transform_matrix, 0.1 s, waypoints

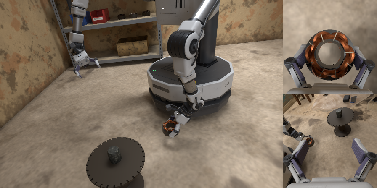R 624 -144 421, 17 90 -40, 93 -28 -25, 96. L 408 176 70, 47 -40 -79, -65 -76 0, 92. Camera 917 659 727, -51 -69 -51, -75 65 -13
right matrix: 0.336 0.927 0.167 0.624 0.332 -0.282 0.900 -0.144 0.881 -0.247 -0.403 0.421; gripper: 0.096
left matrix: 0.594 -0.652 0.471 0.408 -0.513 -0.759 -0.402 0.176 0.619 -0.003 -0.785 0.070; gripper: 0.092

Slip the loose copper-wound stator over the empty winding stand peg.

right matrix: 0.335 0.927 0.168 0.624 0.332 -0.283 0.900 -0.143 0.882 -0.246 -0.403 0.421
left matrix: 0.588 -0.661 0.466 0.462 -0.516 -0.750 -0.413 0.186 0.623 0.002 -0.782 0.140; gripper: 0.082
